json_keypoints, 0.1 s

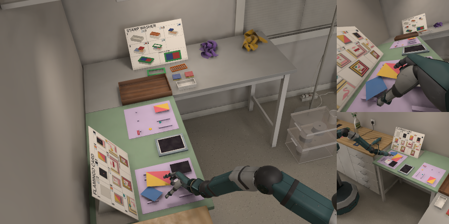R 644 535 51, 12 82 -55, 99 -14 1, 66, tips 15 -8 124, 15 102 125, 6 44 74. Base. Camera -290 619 1360, 74 -11 -67, -22 -97 -9
{"arm": {"points": [629.9, 435.7, 117.4, 601.5, 540.5, 50.4, 687.1, 528.7, 51.4], "thumb": [14.7, -8.5, 123.9], "index": [14.9, 102.4, 124.6], "middle": [6.2, 43.5, 74.1]}, "base": [0.0, 0.0, 0.000]}

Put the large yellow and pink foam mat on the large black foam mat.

{"arm": {"points": [629.9, 435.9, 117.5, 601.3, 540.7, 50.5, 687.3, 528.8, 51.5], "thumb": [14.9, -8.8, 123.8], "index": [15.0, 102.6, 124.6], "middle": [6.2, 43.5, 74.2]}, "base": [11.0, 0.0, 0.000]}
